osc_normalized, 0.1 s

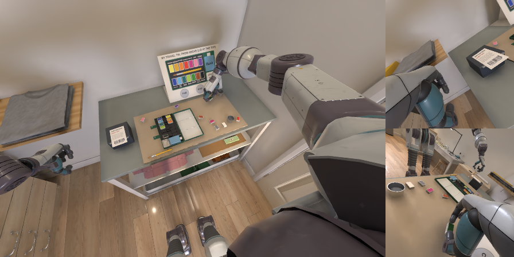R 737 -351 44, 1 0 -100, -42 91 0, 11, tips 24 35 134, 27 79 136, 9 54 84. L 483 441 112, -1 0 -100, -100 -8 1, 17, tips 24 -32 133, 26 -84 135, 8 -54 93. Camera 99 -22 733, 53 -17 -83, -31 -95 0

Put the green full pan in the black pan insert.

[-0.054, 0.135, 0.017, 0.015, -0.016, -0.034, 1.00, 0.000, 0.000, 0.000, 0.000, 0.000, 0.000, 0.000, -0.001, -0.007, 0.000, 0.000, 0.000, 0.000, 0.000, 0.000, 0.71, 0.000, 0.000, 0.000, 0.000, 0.000, 0.000, 0.000, 0.000, 0.000]
